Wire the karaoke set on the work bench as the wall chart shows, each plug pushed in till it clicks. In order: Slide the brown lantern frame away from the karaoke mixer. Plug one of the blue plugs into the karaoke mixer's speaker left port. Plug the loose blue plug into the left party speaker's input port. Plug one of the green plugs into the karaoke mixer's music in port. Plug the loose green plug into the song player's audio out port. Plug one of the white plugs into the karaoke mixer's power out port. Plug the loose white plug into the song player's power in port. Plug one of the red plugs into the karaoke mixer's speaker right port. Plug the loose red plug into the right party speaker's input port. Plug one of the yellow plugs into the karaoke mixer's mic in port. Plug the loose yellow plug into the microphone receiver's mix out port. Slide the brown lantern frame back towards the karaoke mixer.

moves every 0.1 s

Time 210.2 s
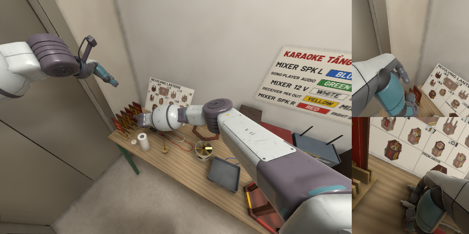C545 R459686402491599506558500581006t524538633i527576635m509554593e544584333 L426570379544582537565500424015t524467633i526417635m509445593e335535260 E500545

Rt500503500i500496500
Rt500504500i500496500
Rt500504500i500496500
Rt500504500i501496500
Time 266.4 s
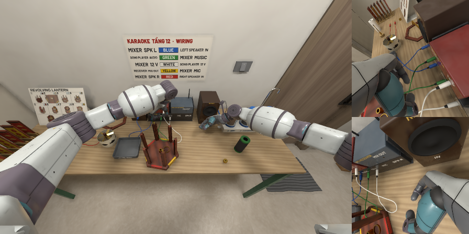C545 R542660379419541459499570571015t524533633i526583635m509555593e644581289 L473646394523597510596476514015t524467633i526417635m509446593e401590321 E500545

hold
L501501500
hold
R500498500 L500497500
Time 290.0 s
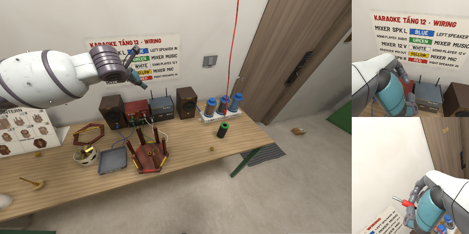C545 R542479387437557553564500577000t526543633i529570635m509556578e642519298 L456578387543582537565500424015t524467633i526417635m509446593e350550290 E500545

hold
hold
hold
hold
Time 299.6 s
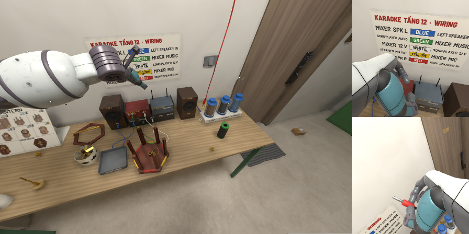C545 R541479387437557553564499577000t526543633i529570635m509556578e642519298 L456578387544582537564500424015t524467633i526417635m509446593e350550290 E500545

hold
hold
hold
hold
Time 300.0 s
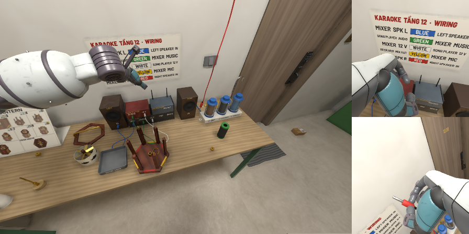C545 R541479387437557553564499577000t526543633i529570635m509556578e642519298 L456578387544582537564500424015t524467633i526417635m509446593e350550290 E500545

hold
hold
hold
hold
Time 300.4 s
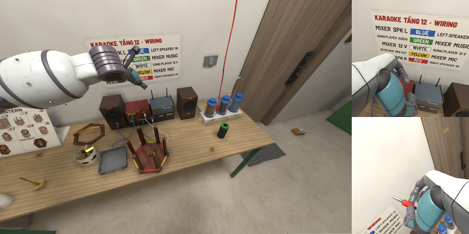C545 R541479387437557553564499577000t526543633i529570635m509556578e642519298 L456578387544582537564500424015t524467633i526417635m509446593e350550290 E500545

hold
hold
R494509499499497499500 L494510497499502499500
R486520499499495498500 L488521495498505497500
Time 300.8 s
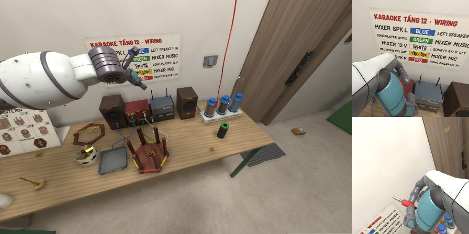C545 R540482387436558551562500578000t526543633i529570635m509556578e642519298 L455580386545582535563499423015t524467633i526417635m509446593e349550289 E500545

R477534498498492497500 L480534492498507495500
R470540497498490496500 L476539490498509494500
R468545497497488496500e499517505 L473543488497510493500e477507456
R468546497497488496500e498516506 L474544488497510493500e479504458
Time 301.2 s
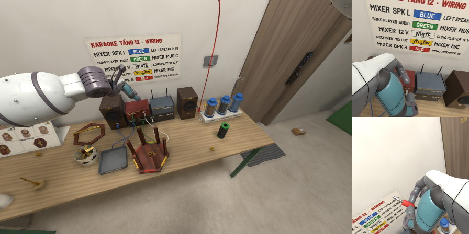C545 R529498385433563540551499586000t526543633i529570635m509556578e642526300 L446596382555579526553491416015t524467633i526417635m509446593e342555275 E500545

R469546497498487496500e497516506 L474543488497510493500
R469548498497487496500 L475546487496511493500
R470547498497488496500 L474544489496510493500
R471547498497489496500 L474545489497510493500
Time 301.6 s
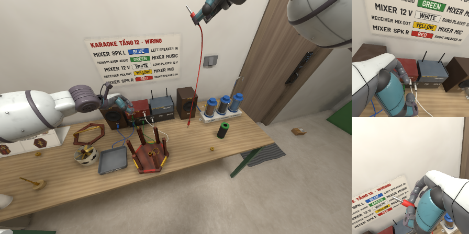C545 R516518383432568526536499593000t526543633i529570635m509556578e639533304 L437613377564575514540483410015t524467633i526417635m509446593e335556261 E500545

R477548498498491496500e496518505 L474546488497510493500
R484547499499493496500e500517502 L474546488497510492500
R491547498499495497500e502518499 L475544488497510492500
R496547499498497498500e503520498 L476545488496510493500
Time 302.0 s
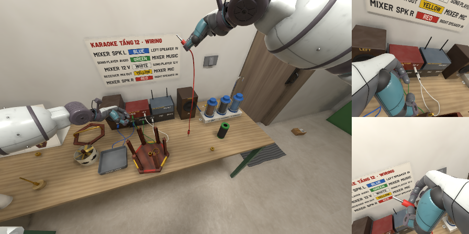C545 R510537382434572519527500596000t527543633i529570635m509556578e639540305 L427631371573569501524476406015t524467633i526417635m509446593e333557254 E500545

R501544502499497497500e505518495 L476543489497510494500
R505543504499497496500e506516493 L476542489497510493500
R515543508499494492500 L476545488496510493500
R525540512498492489500 L476543489497510493500
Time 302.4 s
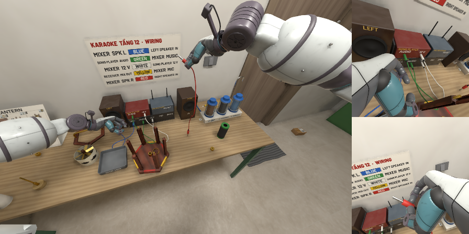C545 R514554385439578514521499598000t527543633i529570635m509556578e641547303 L417648367578562488509470405015t524467633i526417635m509446593e334562253 E500545

R535537516498490486500 L477543489497510493500
R538538518498489485500 L479543489497510493500
R535538518498489485500t503514494e507501492 L482535491498508495500
R529543519498491485500e502502498 L487526493499506496500
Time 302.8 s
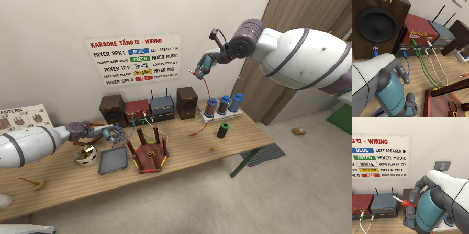C545 R528571391455589503506499600000t527543633i529570635m509556578e645549298 L409664362580555476495466406015t524467633i526417635m509446593e336572254 E500545

R517547518498493485500e494505506 L492514496499503498500
R507551517499496486500e488509513
R494552516499498487500e482512519
R485554515499501489500e477515523
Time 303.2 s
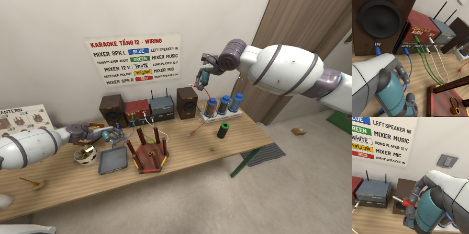C545 R531592398472596499500501600000t527543633i529570635m509556578e641552302 L408666361580554474493466406015t524467633i526417635m509446593e337574255 E500545

R477551513500502491500e473516525
R474550512501504491500e471517525
R473552511501504492500e468519525
R473550511500505492500e465520525
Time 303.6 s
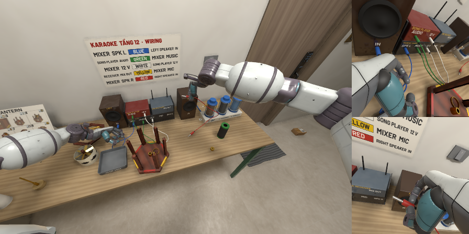C545 R521613403483599500505501600000t527543633i529570635m509556578e630559312 L408666361580554474493466406015t524467633i526417635m509446593e337574255 E500545

R474549510500509493500e463520524
R473550507499513494500e460523524 L500501500
R475544505499517496500e461522521
R478535502500519497500
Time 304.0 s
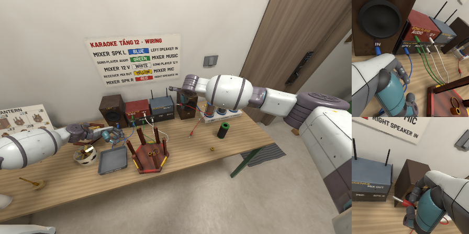C545 R512631405490600500523503597000t527543633i529570635m509556578e615567321 L408666361580554474493466406015t524467633i526417635m509446593e337574254 E500545

R482527500500520498500
R484525498499520499500
R485523498499520500500
R484524498499520500500
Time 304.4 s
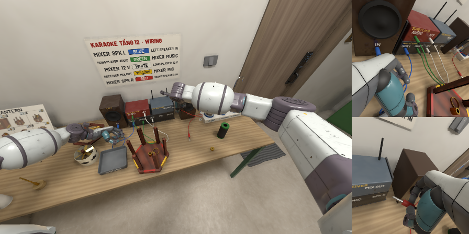C545 R506642405491600501549504587000t527543633i529570635m509556578e602575326 L408666361580554474493466406015t524467633i526417635m509446593e337574255 E500545

R484524498499520500500e465516509
R484525499499520499500e464515508
R484523499499520499500e464515507
R484525498498520500500e463518505
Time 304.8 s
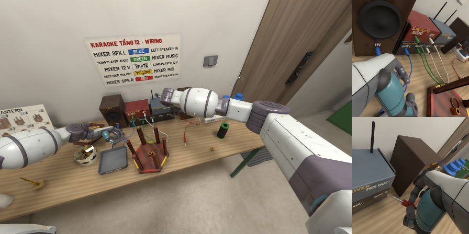C545 R500652404491600501571506570000t527543633i529570635m509556578e588582329 L408666361580554474493466406015t524467633i526417635m509446593e337574255 E500545

R485524498498520500500
R486524499499519500500
R490527496500519499500
R494529493500518500500
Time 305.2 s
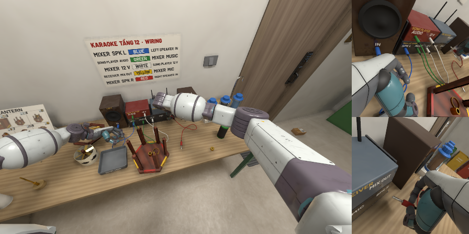C545 R495662403491600502587507549000t527543633i529570635m509556578e575590329 L408666361580554474493466406015t524467633i526417635m509446593e337574255 E500545

R499530490501517500500
R502531489502516500500e488519493
R503528490502514500500e491516494
R502521493502510500500
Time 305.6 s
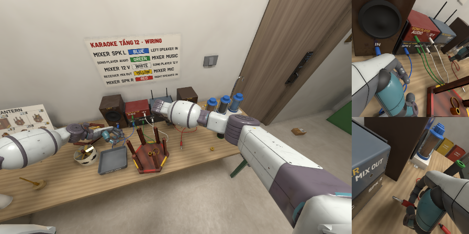C545 R495674399490599506595507530000t527543633i529570635m509556578e569598326 L408666361580554474493466406015t524467633i526417635m509446593e337574255 E500545

R501511496501506500500
R500504498
hold
hold
hold
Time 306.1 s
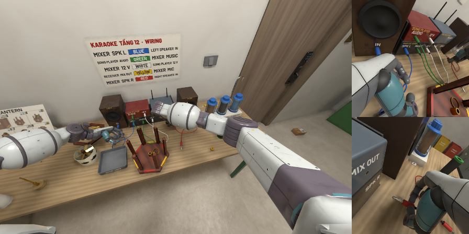C545 R495676399491599507596507527000t527543633i529570635m509556578e568600325 L408666361580554474493466406015t524467633i526417635m509446593e337574255 E500545

hold
R500500501 L499500500
R498500501 L498500500
hold
hold
